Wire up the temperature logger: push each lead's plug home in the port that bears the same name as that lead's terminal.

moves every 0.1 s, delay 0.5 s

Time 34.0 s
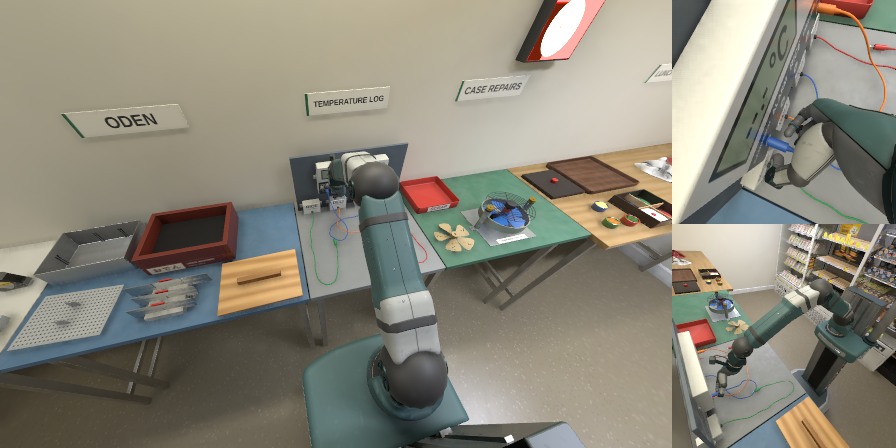C547 R493666449434564539573565518022t517521607i517572608m506545568e522575343

R511485491500501500500
R514485489500502500500
R523491489500503500500
R533498488501503499500
R542502487502501497500
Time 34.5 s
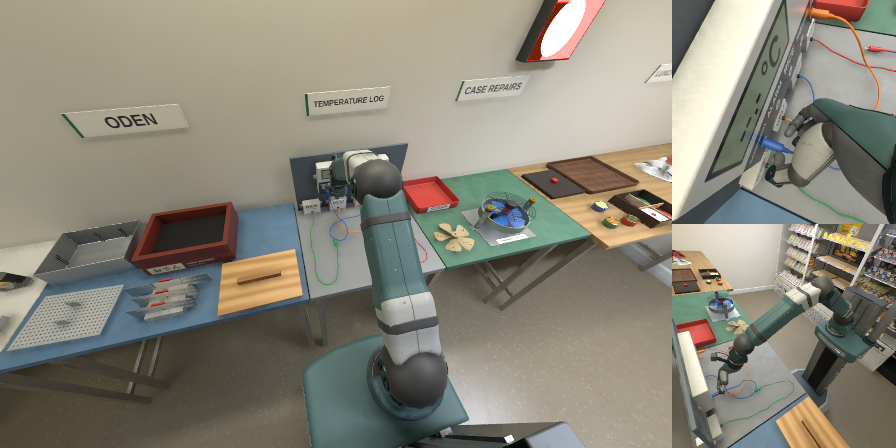C547 R495663447434564540574565517018t517524607i517570608m506544574e523571341

R547502485504499496500
R549502484506496494500
R550502484506494492500
R550502485506493490500
R551502485507492489500
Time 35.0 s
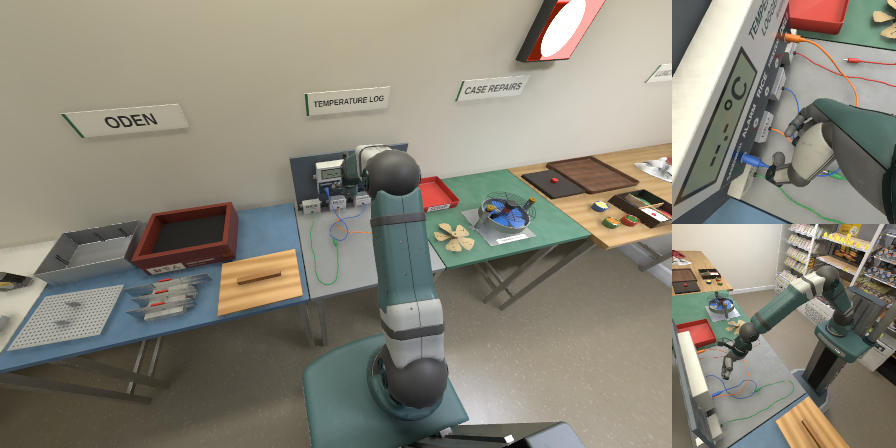C547 R510660441437564544575564516017t517524607i517570608m506544574e529563335

R550502485508492488500
R549502484507492487500
R549502484506492486500
R550503485506493485500
R550503485505494485500
